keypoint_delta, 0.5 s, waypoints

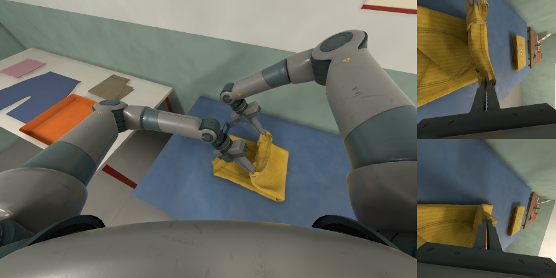R 266 563 417, 68 67 -29, 62 -74 -26, 4. L 179 560 220, 68 67 -29, 62 -74 -26, 5. Base. Head 0 56. Camera 715, 0 83 56, 100 0 0

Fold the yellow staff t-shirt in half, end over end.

R442560523520478492512482496 L442565523517475494515485494 B500500500 E501500
